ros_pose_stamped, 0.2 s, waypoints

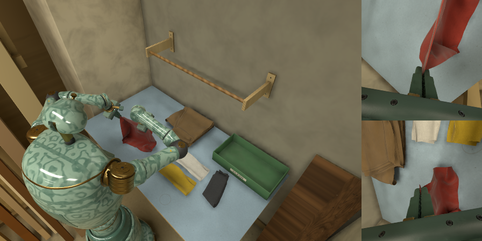R 485 -76 198, 40 -1 -92, -92 1 -40, 2. L 483 173 198, 40 1 -92, -92 0 -40, 3. Base. Camera -227 -674 1158, 62 34 -70, 46 -89 -2
right_pose: {position: {x: 0.4848, y: -0.0762, z: 0.1983}, orientation: {x: -0.689, y: 0.696, z: -0.144, w: 0.141}}
right_gripper: {position: 0.0020}
left_pose: {position: {x: 0.4827, y: 0.1727, z: 0.1976}, orientation: {x: -0.693, y: 0.691, z: -0.141, w: 0.147}}
left_gripper: {position: 0.0026}
base: {forward: 0.0000, left: 0.0000, turn_left: 0.000}

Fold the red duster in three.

right_pose: {position: {x: 0.5031, y: -0.0776, z: 0.1806}, orientation: {x: -0.687, y: 0.693, z: -0.158, w: 0.151}}
right_gripper: {position: 0.0023}
left_pose: {position: {x: 0.5003, y: 0.1734, z: 0.1799}, orientation: {x: -0.691, y: 0.689, z: -0.153, w: 0.160}}
left_gripper: {position: 0.0027}
